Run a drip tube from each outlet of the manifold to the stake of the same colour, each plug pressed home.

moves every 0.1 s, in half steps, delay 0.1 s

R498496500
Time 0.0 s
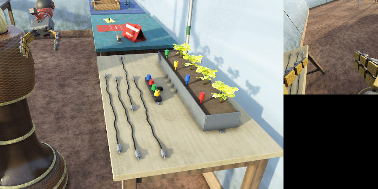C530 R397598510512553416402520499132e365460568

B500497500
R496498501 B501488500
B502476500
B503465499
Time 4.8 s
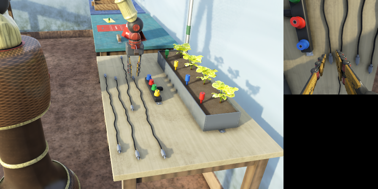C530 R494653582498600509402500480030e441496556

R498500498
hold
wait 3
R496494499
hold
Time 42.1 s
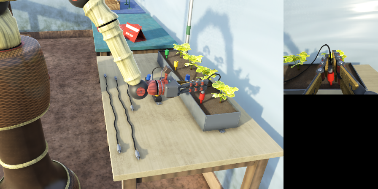C530 R570621494597500525525500403009e449533492

R492504503498500502500
R492510501499500504500
R490516502
R486522504
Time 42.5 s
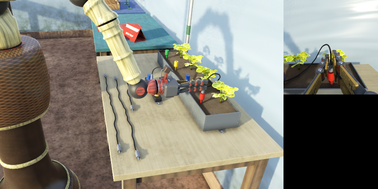C530 R570621494597501525525500403010e449532492

R484528504499500506500
R484532504500500510500
R485538506
R483542507
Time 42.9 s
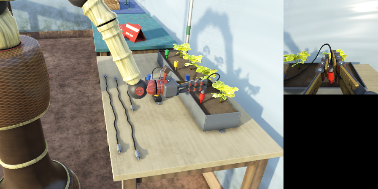C530 R570621494597501525525499403010e449533492

R485542506500500510500
hold
R484540504502500512500
hold
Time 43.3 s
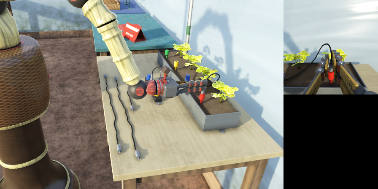C530 R570622494597501525525499403010e449534492

hold
R487524506501500508500
R489508506501500506500
R491496505500500502500
R493488505
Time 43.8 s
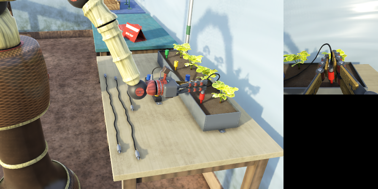C530 R570622494597501525525499403010e449534492

R492486503502500500500
hold
hold
hold
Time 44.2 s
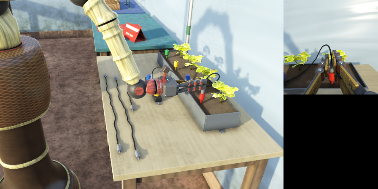C530 R569621494597500524524500403010e449532493

hold
hold
R498496500500500500511
hold
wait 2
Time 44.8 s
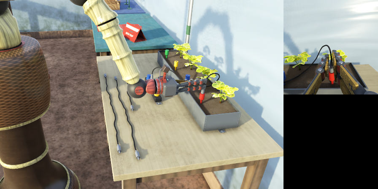C530 R569621494597500524524500403010e449532493

hold
hold
hold
hold
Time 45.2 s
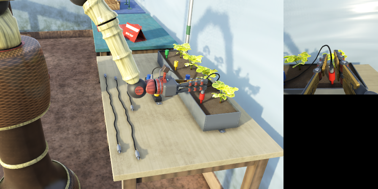C530 R569621494597500524524500403021e449532493

R496496503500500500505
hold
hold
hold
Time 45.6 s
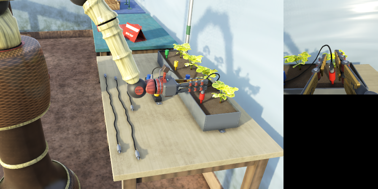C530 R569621494597500524524500403026e449531493

R488492498
R471490494
R448486492498500500500
R426484491495498505500
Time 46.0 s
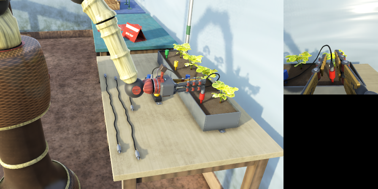C530 R565620494597501524524500403026e448530492

R410482495488492512500
R401486501479480519500
R404490507474472528504
R412496509471466533500
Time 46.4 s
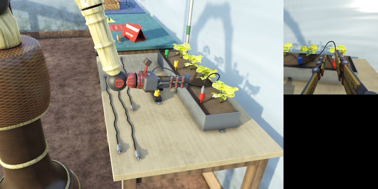C530 R543618493592518534536491407026e438510486

R421498514469464535500
R427502515469464535500
R432502516469462535500
R435504514467462537500
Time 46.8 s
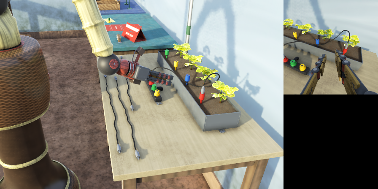C530 R527619496573549548562483423030e430494484

R437506514467462535500
R438508518467462533500
R438512520464462532500
R440514519462460530500
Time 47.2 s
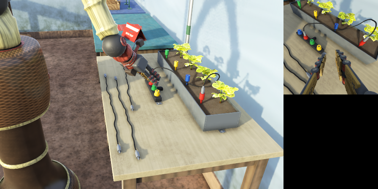C530 R514621500544576548584485447030e428483490

R440520519462460528500
R444526521461462526500
R447532522459462522500
R451538522458462518500
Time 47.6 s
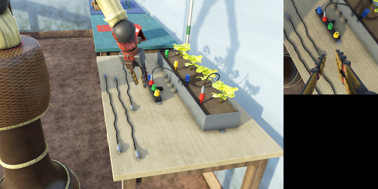C530 R503626504519592535596490473030e429480496

R455548523458462515500
R463558522457462511500
R474566518459466508500
R486568514466472505500
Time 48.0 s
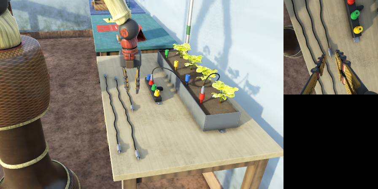C530 R494640509502600504600497505030e436483512

R495562509476480504500
R501550504484488500500
R502534502492494499500
R500520500
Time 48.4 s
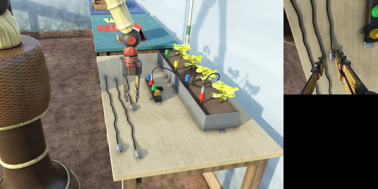C530 R494652510501600491599501516030e442492518

R500508500
hold
hold
hold
R498500502500500500492
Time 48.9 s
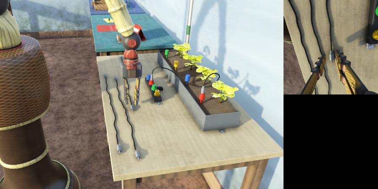C530 R494654510501600491599500516030e443493518

R498504502
R498506502
R498506502
R499506504500500498500
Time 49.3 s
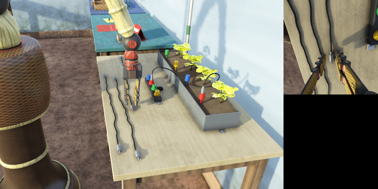C530 R495655510501600491599501516028e444495518

R499506504
R498506502
R498506500
R498506500
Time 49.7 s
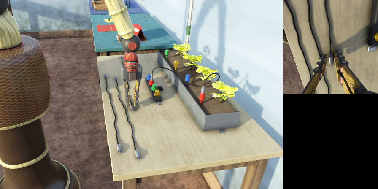C530 R495658511501600491599500516022e445497518

R498506500
R498506500
R498506500
R498506500
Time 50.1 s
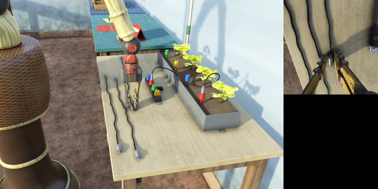C530 R495660511501600491599500516022e445498518

R496496501
hold
hold
hold
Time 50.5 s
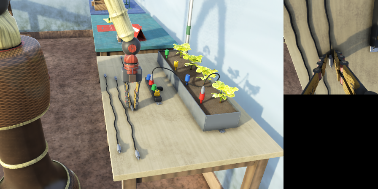C530 R495660511502600492599500516022e445498518

hold
hold
R496496501500502500478
hold
R498496500
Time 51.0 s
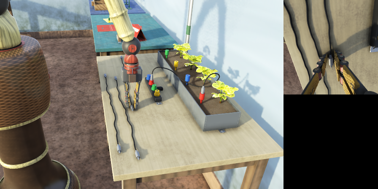C530 R495660511501600491599500515022e445498518

hold
hold
hold
hold
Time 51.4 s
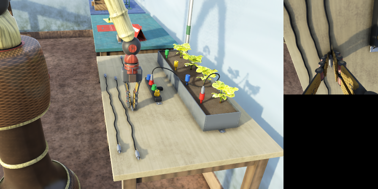C530 R495660511501600491599500515013e445498518

hold
hold
hold
hold
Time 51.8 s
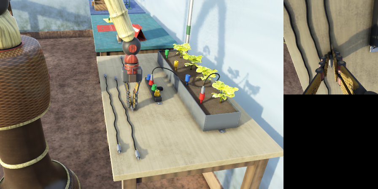C530 R495660511501600491599500515012e445498518

hold
R496482501
R496468503498496500500
R499456506496484499500
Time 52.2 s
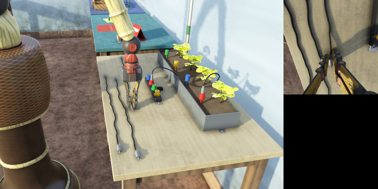C530 R495657511502600491599500516012e444496519

R498450510494468499500
R498450514490454500500
R498454516488444502500
R499462518486440502500
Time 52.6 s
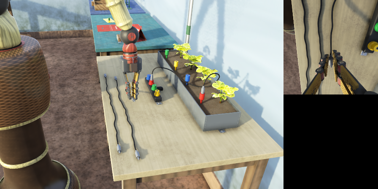C530 R495647514506599485588502547012e439487523

R501466518484440502500
R499472518484442502500
R501474518484442500500
R501474520482440501500
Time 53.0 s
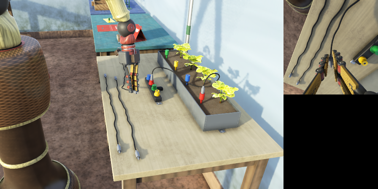C530 R496641518513597478559510580012e435483529

R499476520480442503500
R501480520480442503500
R501482520480442503500
R501484520478442503500
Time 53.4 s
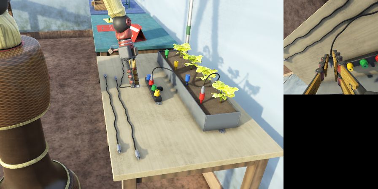C530 R496637521522593472524523594012e432481533

R501484520476444504500
R503484520474444502500
R503486520474444502500
R503488520472446502500e496508527
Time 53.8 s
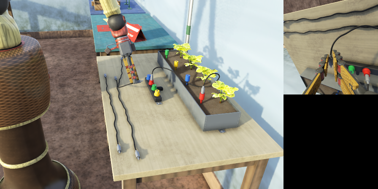C530 R497634526535587466477543587012e427481540

R503488520470446503500e498508527
R503490520470446501500e498510527
R503490520468448501500
R505490519466448501500
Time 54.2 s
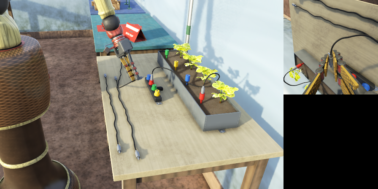C530 R498633530546581463449558564012e426481543

R505492519464450499500
R505494517464452499500
R507492519461452498500
R507494517459452498500
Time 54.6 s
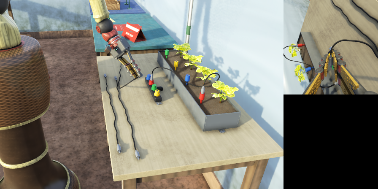C530 R500632535560570462432570523012e425484548

R507496517457454496500
R509496517457458494500
R511496519455458495500
R511498517453460495500
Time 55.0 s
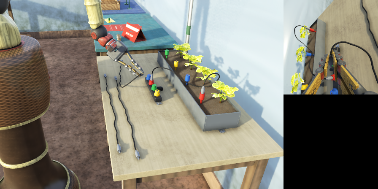C530 R503631539575556464435572476012e427490553

R510498515452462493500
R512498514450464491500
R515500516448466492500
R517502516448470490500
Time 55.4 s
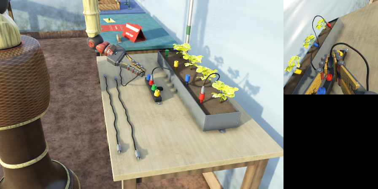C530 R506631542587539469451557434012e431500557

R516504514446472490500
R518506513446472490500
R522508511446476490500
R523510507450480489500
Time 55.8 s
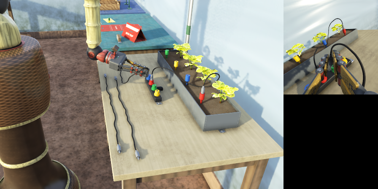C530 R510633546595521475470526408012e436513559

R525510504458486492500
R524512500473492494500
R522510499483496496500
R516508498
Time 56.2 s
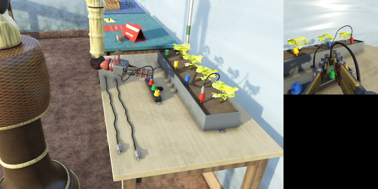C530 R516636547597509479479502402012e440525557

R512504498
R506502497
hold
hold
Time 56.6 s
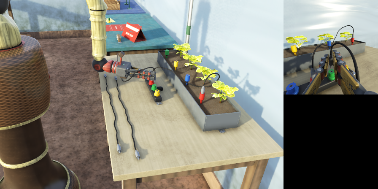C530 R519638546598509480480500402012e442528556

hold
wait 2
R496500501
R496506501
R496508501
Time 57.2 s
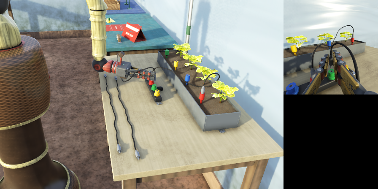C530 R518638546597509480479500402012e442529556

R496508501
R496506501
R498506500
R502506498
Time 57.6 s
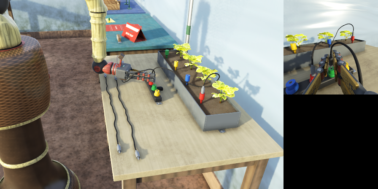C530 R518641547597509480479500402012e442531557

R504506497
R502506498
R498506500
R498494500
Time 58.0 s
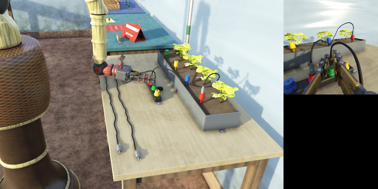C530 R519643546597509479479500402012e442533556

hold
R498494500
hold
hold
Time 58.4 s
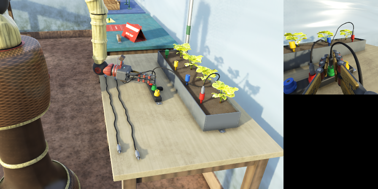C530 R519643546597509479479500402012e442533556

hold
R498500502
R498504502
R496508503500498502500
R496510501
R496510501
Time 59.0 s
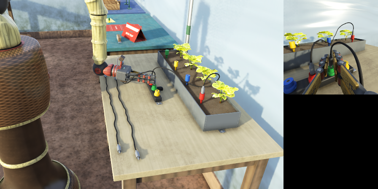C530 R519643546598508479479499402012e442534556

hold
hold
R494514501501500506500
R492520499501500508500
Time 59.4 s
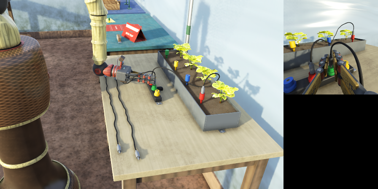C530 R519643546598508480480499402012e443534556

R490524500
R488530498501498508500
R488534498502498510500
R488536498
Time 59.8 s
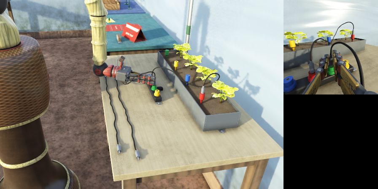C530 R519644546598508479479499402012e443535557

R488534498502500514500
hold
hold
hold
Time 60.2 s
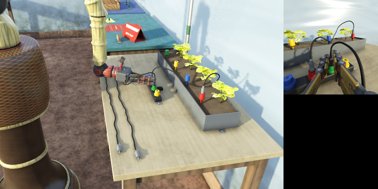C530 R519645546597509479479499402012e443536557

R487530496
hold
R490522498503498508500
R494510499503498504500
R496500499502498502500
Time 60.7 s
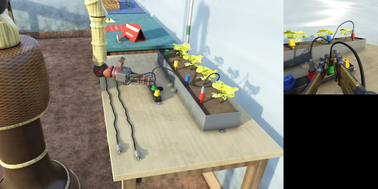C530 R519645546597508479479499402012e443536557

R498490500502498500500
hold
R498488500
R498488500502500498500
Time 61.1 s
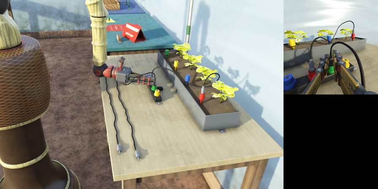C530 R519645546598509480480499402012e443536556

hold
hold
R498492500500500498510
R496496501500500498514
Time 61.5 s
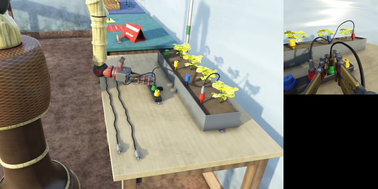C530 R519645546598509480480499402012e443535556

hold
hold
hold
hold
